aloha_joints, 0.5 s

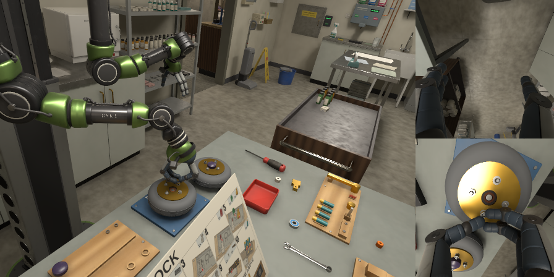R joints -41 13 76 -17 -53 -153, 495 102 80, -1 -2 -100, -94 -34 1, 0, tips 0 -9 129, 12 9 131, -12 4 129. L joints 63 -8 118 -43 -111 -86, 167 551 193, 4 13 -99, -98 17 -1, 126, tips 0 75 145, 12 -74 147, -12 -74 147. Torso joints 845. Base. Camera 837 -486 648, -35 79 -50, 88 46 12
[1.098, -0.132, 2.066, -0.746, -1.931, -1.495, 1.00, 0.000, 0.075, 0.145, 0.012, -0.074, 0.147, -0.012, -0.074, 0.147, -0.712, 0.223, 1.326, -0.298, -0.922, -2.679, 0.00, 0.000, -0.009, 0.129, 0.012, 0.009, 0.131, -0.012, 0.004, 0.129, 0.845, 0.000, 0.000, 0.000]

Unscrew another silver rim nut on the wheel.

[1.097, -0.132, 2.066, -0.747, -1.931, -1.494, 1.00, 0.000, 0.075, 0.145, 0.012, -0.074, 0.147, -0.012, -0.074, 0.147, -0.687, 0.206, 1.348, -0.170, -0.873, -2.878, 0.00, 0.000, -0.004, 0.126, 0.012, 0.001, 0.127, -0.012, 0.003, 0.129, 0.845, 0.000, 0.000, 0.000]
